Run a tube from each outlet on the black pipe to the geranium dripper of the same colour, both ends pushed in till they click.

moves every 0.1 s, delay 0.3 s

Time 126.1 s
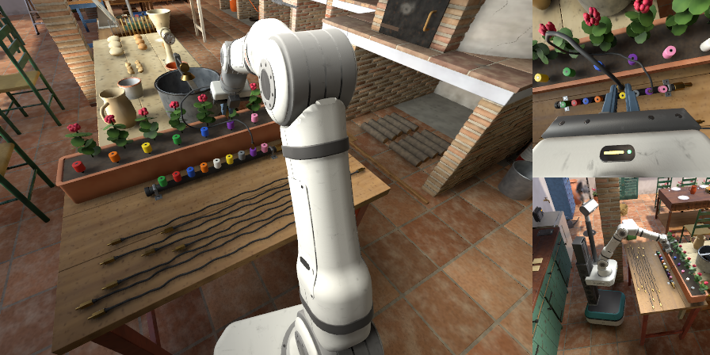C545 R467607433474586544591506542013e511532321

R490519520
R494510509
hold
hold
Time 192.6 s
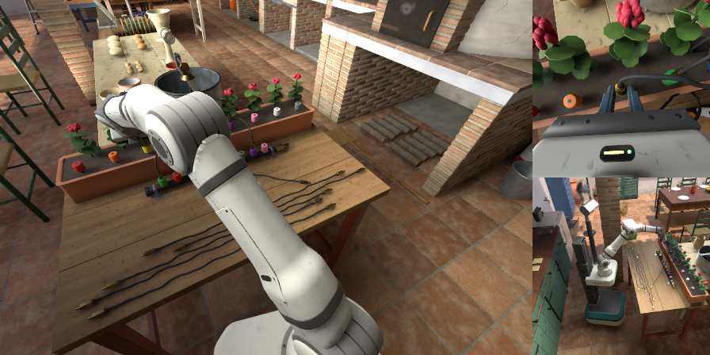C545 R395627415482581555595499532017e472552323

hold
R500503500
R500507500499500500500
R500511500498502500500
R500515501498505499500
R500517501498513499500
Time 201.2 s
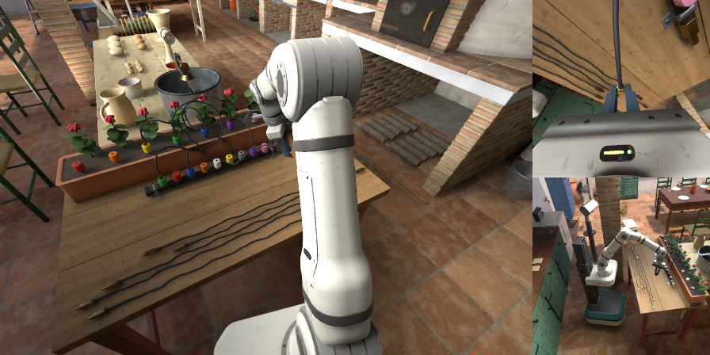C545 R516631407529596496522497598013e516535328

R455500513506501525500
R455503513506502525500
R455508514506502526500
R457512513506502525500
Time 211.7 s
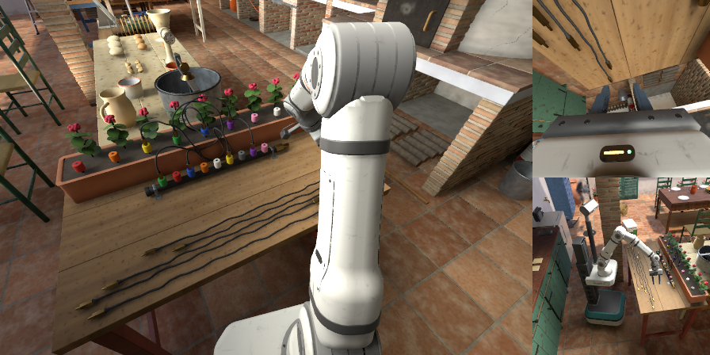C545 R554629414553580528466490594042e526529320

R511542500501495487500
R503533500
R500520499501499498500
R500509499
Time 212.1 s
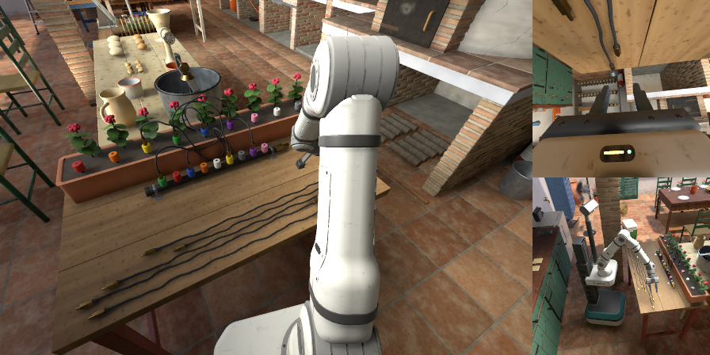C545 R568642413571560538454499589042e527535329

hold
hold
hold
hold
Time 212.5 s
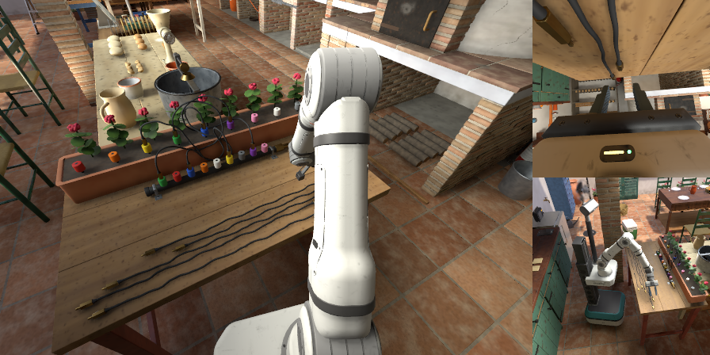C545 R568650413572557539452499588042e527540336

R502509501499501500485
R505518502
R505525503
R504524502
R502518501
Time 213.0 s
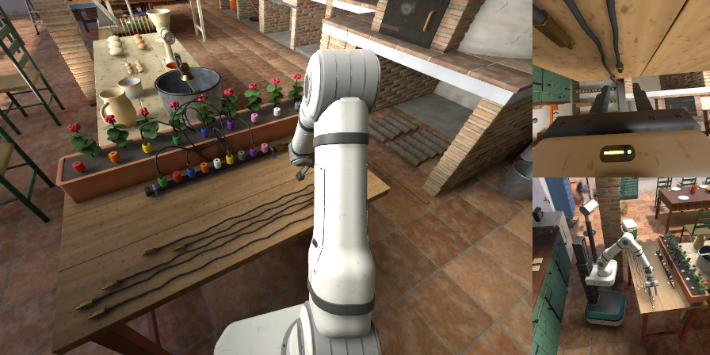C545 R568652413572557538453500588041e527541338

R501511500500500500473
hold
hold
hold
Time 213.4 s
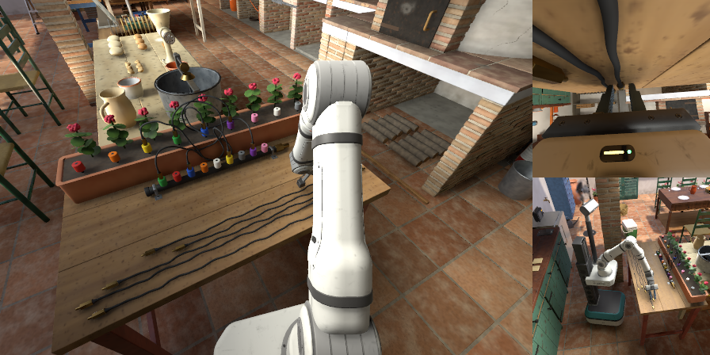C545 R570661414573557538453500588022e528547343

R500500501
R500491501500500501500
R500478500500501502500
R500460499501504506500
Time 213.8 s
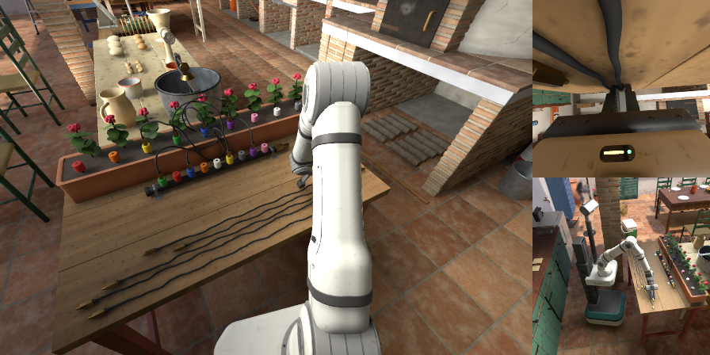C545 R570661414573557538454500589013e528548344

R501448499503508511500
R501444500504511517500
R500444500504513520500
R495445502505515522500
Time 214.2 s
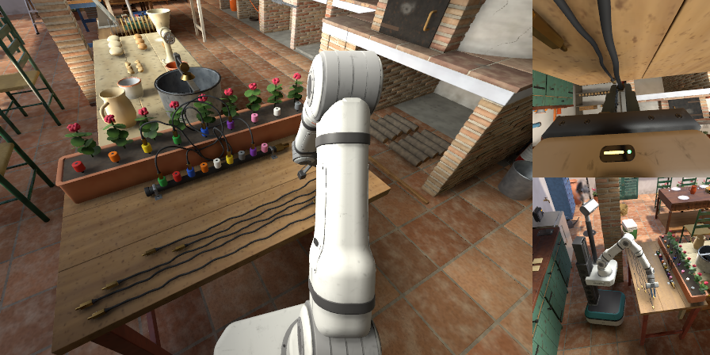C545 R570649414571561536457497590013e528542338

R488448505505515522500
R475456512505514523500
R463466518505514523500
R455476521505515522500
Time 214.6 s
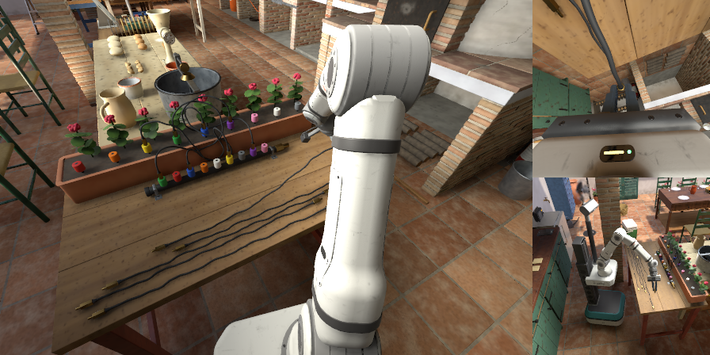C545 R569626414556578528479481596013e531530322

R452482523505515522500
R450487524505515523500
R450489524505515523500
R449492524505514523500
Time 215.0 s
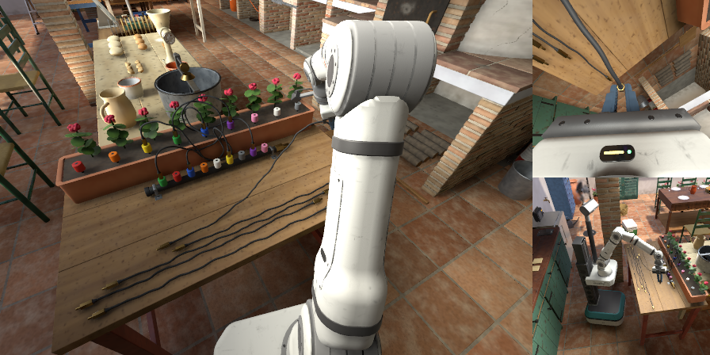C545 R553612422535591524508471596013e530529319

R449494525506514523500
R450497526505515523500
R450498527505515522500
R450502529505515522500
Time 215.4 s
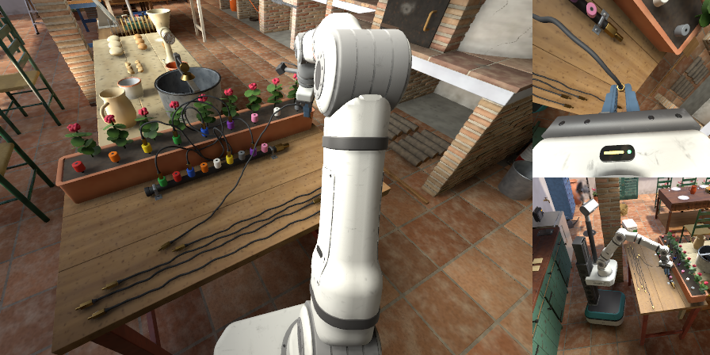C545 R532608432509596526537472589013e528532325

R451505530505515523500
R453511532505515523500
R457516534506515522500
R462524535505512518500
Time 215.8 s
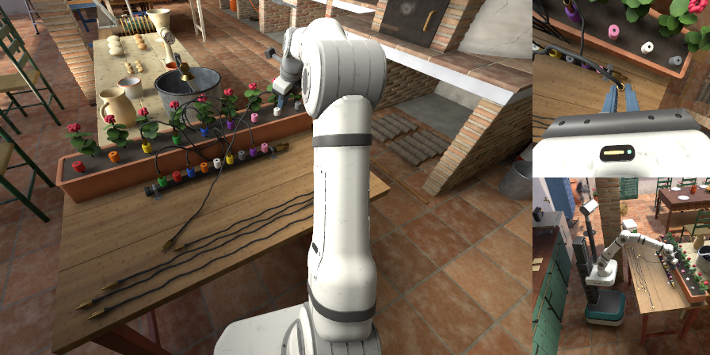C545 R510607444485593534562482576013e525537332

R468528534503508512500
R478526527501504506500
R486519517
R494509508501501501500
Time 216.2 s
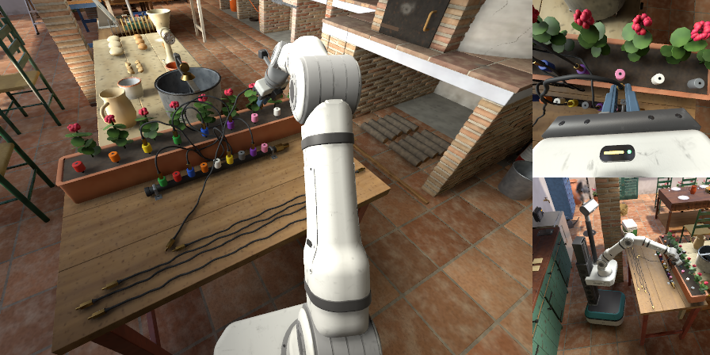C545 R493614458467584544578498562013e522544340

hold
hold
R501501499
hold
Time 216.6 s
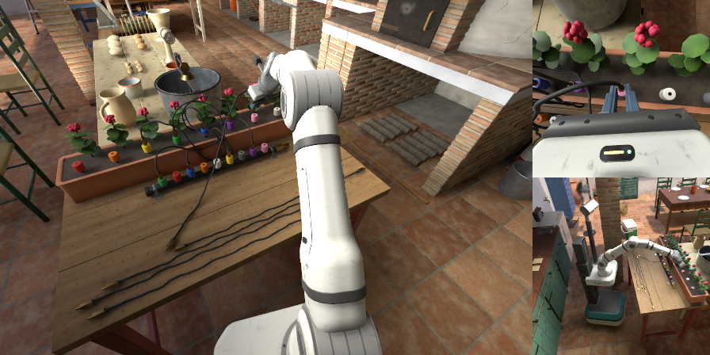C545 R487620465465582546580500560013e519552348

hold
hold
R502503497
R503507495500500501500
R502507498
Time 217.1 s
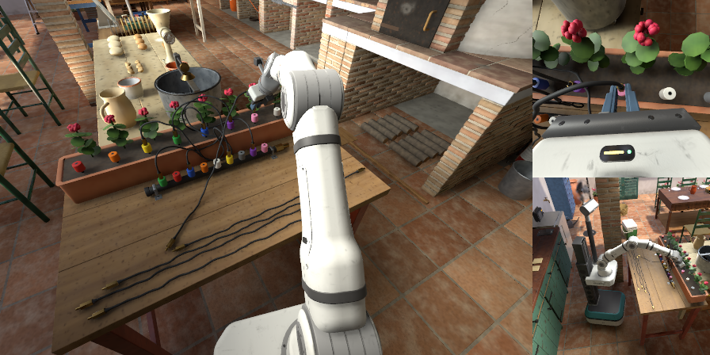C545 R488621464465582546580500560013e519552348

R499505501
R498504503
R498502502
R499502502
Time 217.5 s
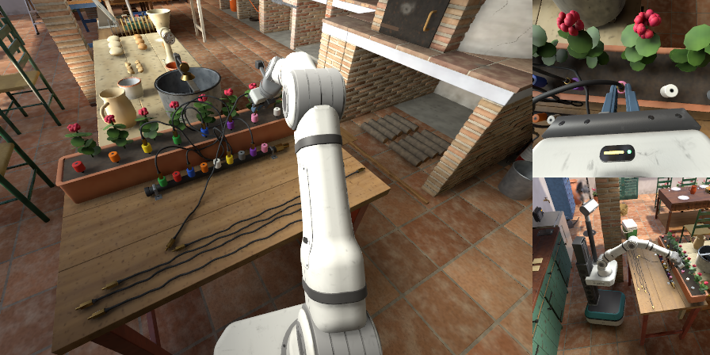C545 R488623464465581546580501560013e519552347

R499504501
R499506500
R500508500
R500511500
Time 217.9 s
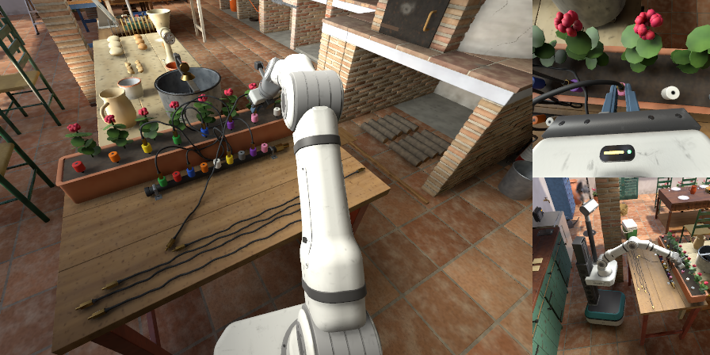C545 R488624465465582546580501560013e519553348

R499514501498499499500
R499516501497493498500
R499517501498485498500
R499518501498477499500
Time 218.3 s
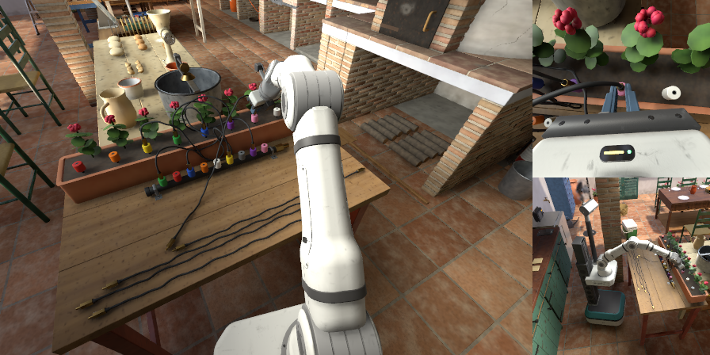C545 R488625465464581547580500560013e519553349

R499519501497473498500
R499519501497478498500
R499520500498488498500
R499521500498505498500
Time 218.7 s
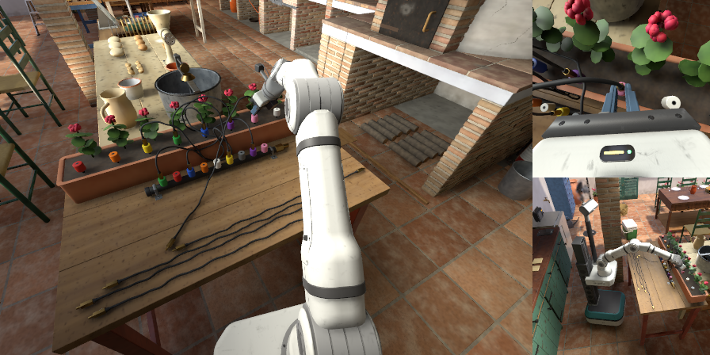C545 R487626465454581537563500578013e521557353

R499523500497518498500
R499521500497524498500
R499521500496524498500
R499519500496517498500
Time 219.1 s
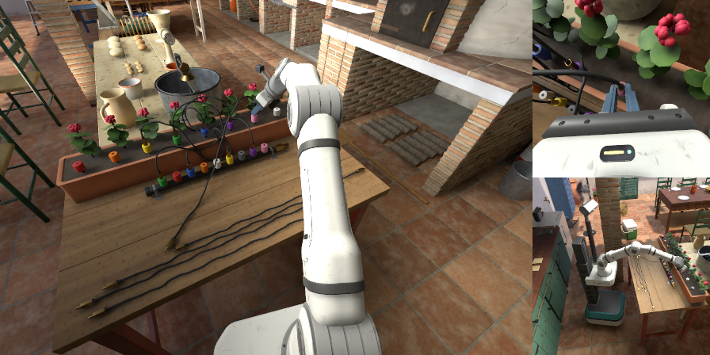C545 R487627466452581534557500582014e522562356

R499516501497510499500
R499511501
R500505500499501500500
R500501500
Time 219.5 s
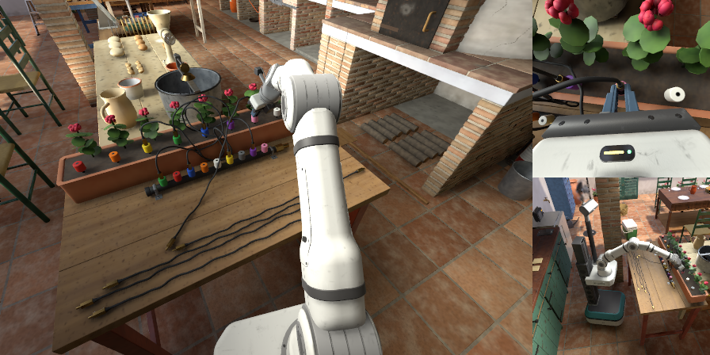C545 R487628465464581546578500562012e519555351

R500498500500500500500
R500497500
hold
hold
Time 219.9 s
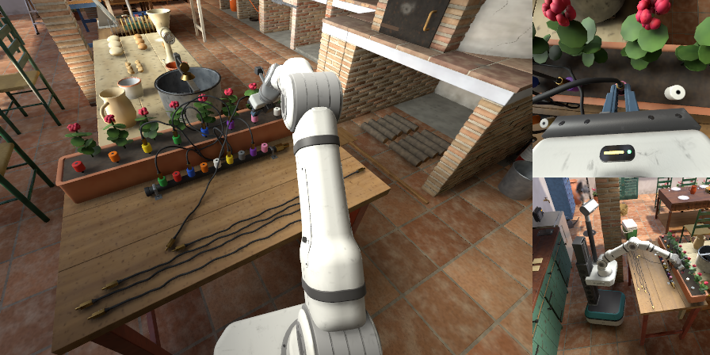C545 R488628464464581546580501561012e519554349

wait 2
R500498500501500501510
R500499500501500501506
R500495500
R500492499500500500493
R500495499500500500482
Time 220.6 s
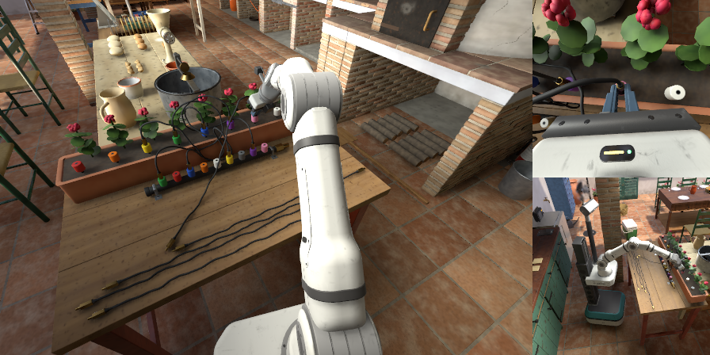C545 R488628464464581546580501561012e519554349

hold
hold
R500498500
R500502500500500500500
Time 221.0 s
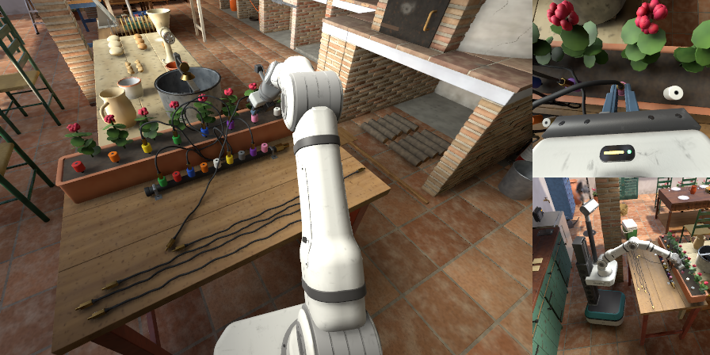C545 R488627464464581546580501561012e519553348

R500506500499500500500
R500510500499498499500
R500513501498495499500
R499516501498487499500
R499518501498481498500
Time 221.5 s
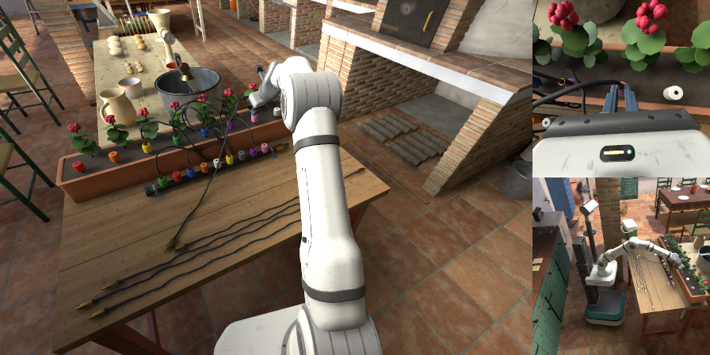C545 R487627465464581546579500561012e519554349

R499519500498482498500
R499519500497488498500
R499518500497501498500
R499518500497513498500
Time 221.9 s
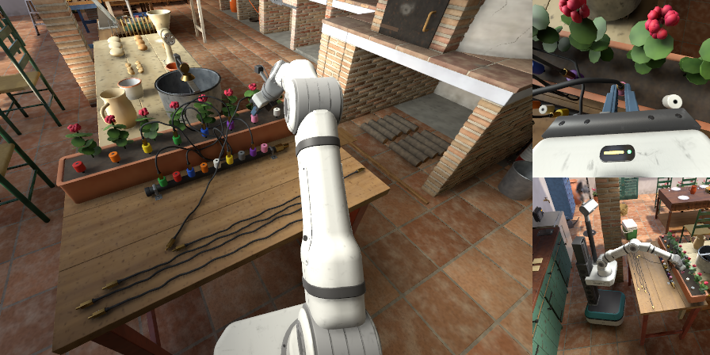C545 R487627465456581539566500575012e521557353

R499518500497519499500
R499516500497518499500
R499512500498512500500
R500506500
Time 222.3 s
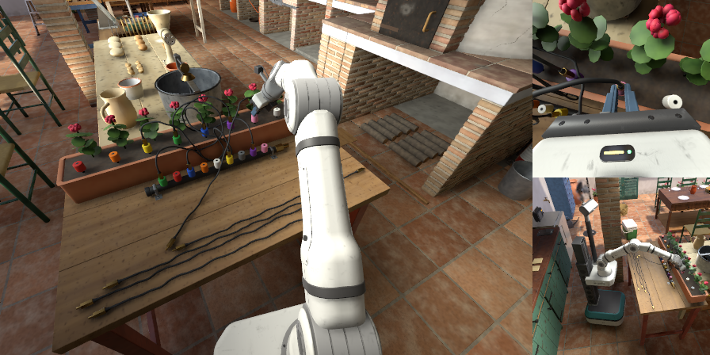C545 R487627466459581542571499571012e521558353

R500502500498501500500
R500499499499500501500
R500498499500500501500
hold
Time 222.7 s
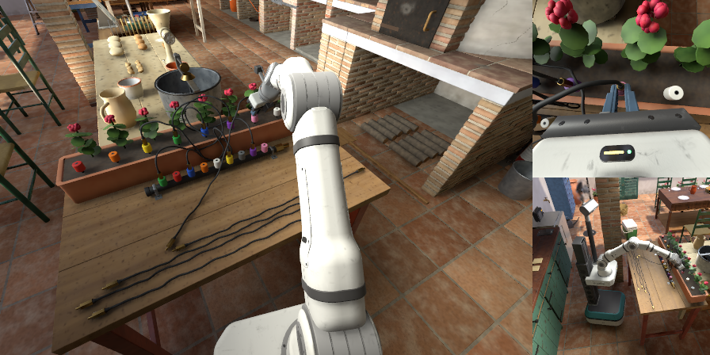C545 R488627465465581546580500560012e519554349

hold
hold
hold
R500498499500500500515
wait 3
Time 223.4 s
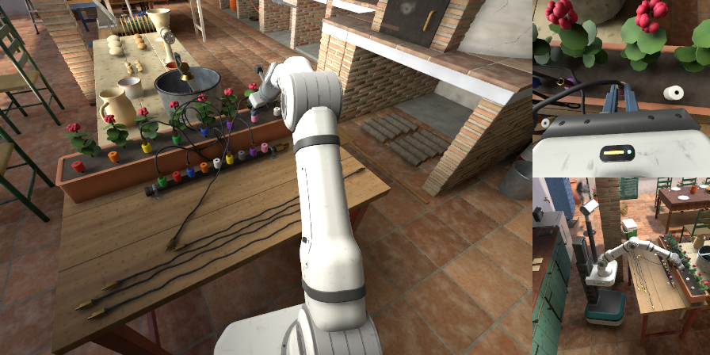C545 R488627464464581546580500560012e519554349

hold
hold
R502495497
R506487493
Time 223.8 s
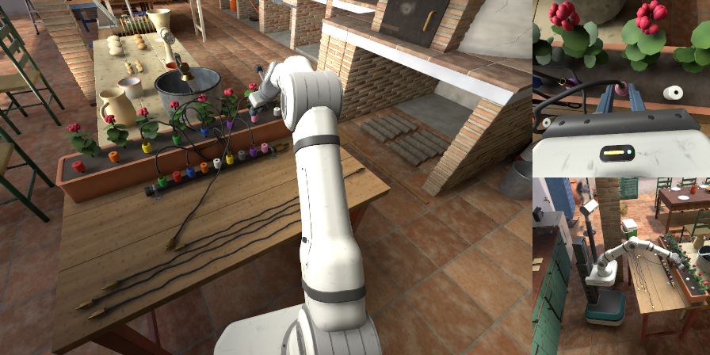C545 R488626464465581546580500560027e519553349

R513477484
R520469474498501500500
R522466463494503499516
R519470451488505498500
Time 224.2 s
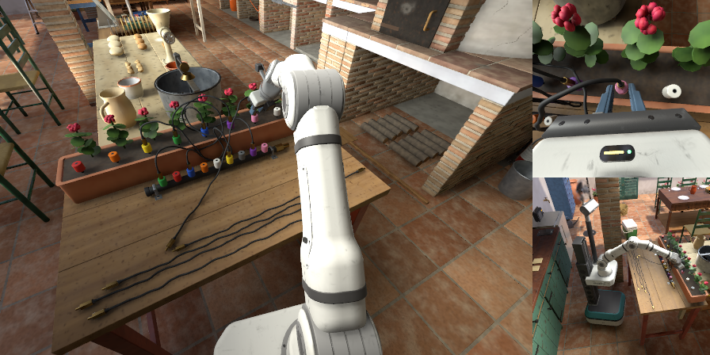C545 R489624463464581546580500560027e520551347

R506480443483508498500
R489490438480509497500
R474498437478510496500
R466503439477510496500
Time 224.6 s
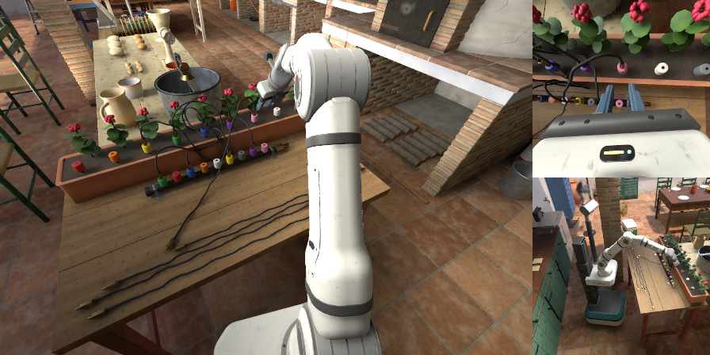C545 R497611448467585541582504557027e523539335

R462506441477510497500
R460508442477510497500
R458508443477510496500
R458507443477510496500
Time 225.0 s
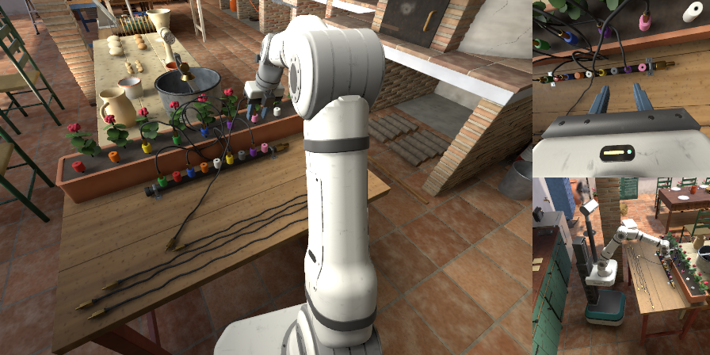C545 R489609423476595518590515542043e519532323

R458508443477510497500
R458508443477510497500
R457508443477510497500
R457508443477510497500
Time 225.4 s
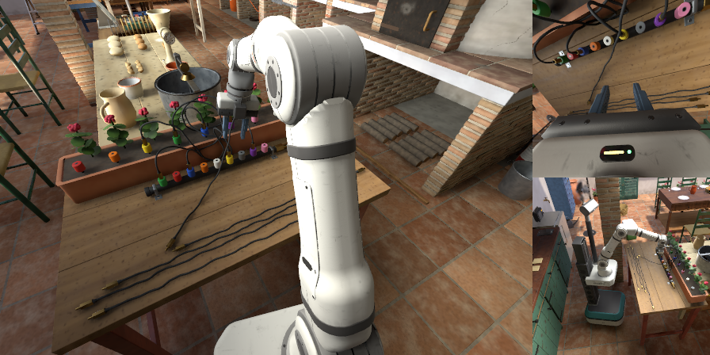C545 R472612398482598490596520522043e512531319

R458509443477510497500
R458511443477510497500
R458515445477510497500
R460519446477510497500
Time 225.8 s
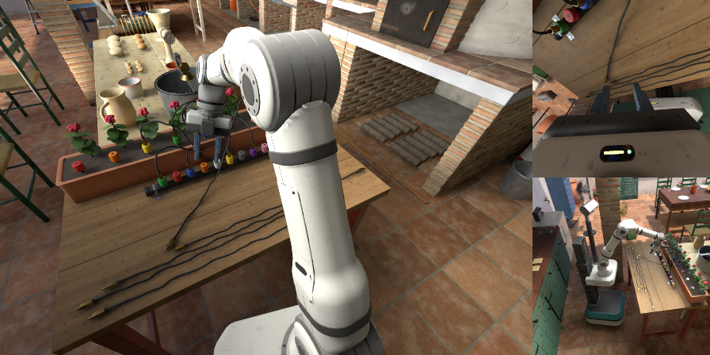C545 R455615375483591463598519501043e505532318

R465530453478510497500
R472542463478510497500
R481550476482508498500
R490553490487506499500
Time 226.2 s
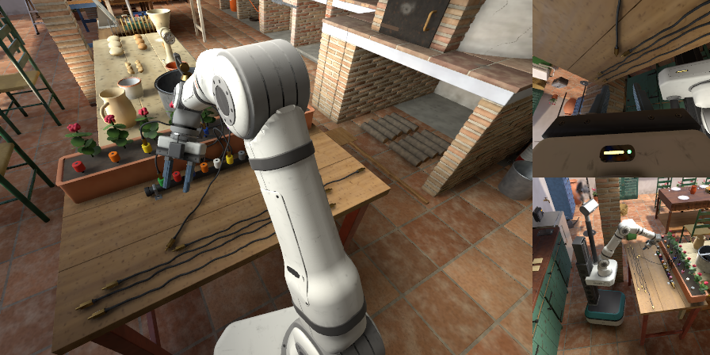C545 R439621352480576438598511482043e497535319

R497546497493504499500
R500534500
R501519500
R501508500
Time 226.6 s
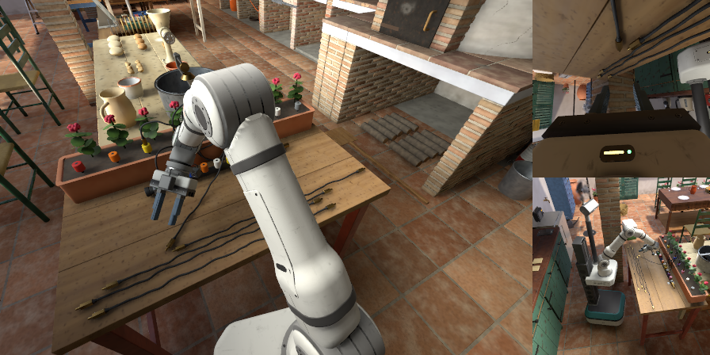C545 R430640341475559423595501469043e487545328

R500502500500500500500
hold
hold
hold
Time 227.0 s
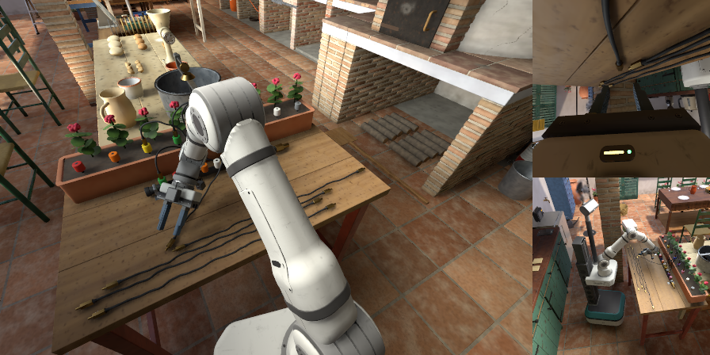C545 R430650341474557422595500468043e484551333

R499508497500500500484
R499517495
R498524495
R499524496
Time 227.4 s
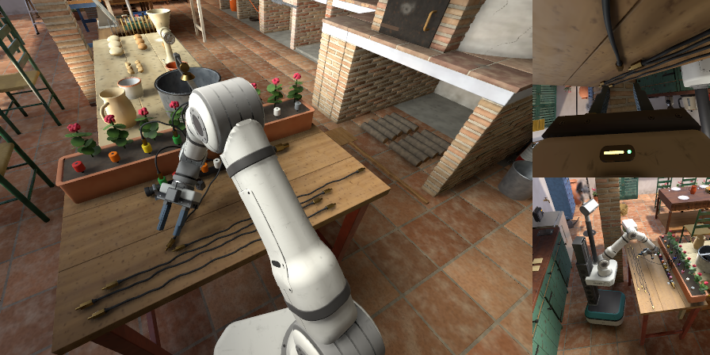C545 R430650341474557422595500468043e484551333

R499518497
R500510498
R500505499
R500502500500500500466
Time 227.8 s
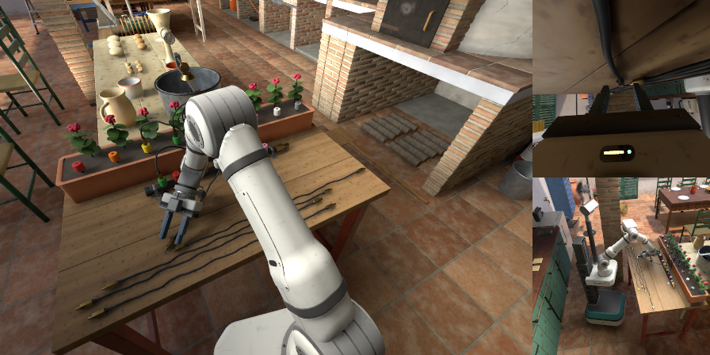C545 R430659339474557422595500468043e481555335

hold
hold
hold
R499500500
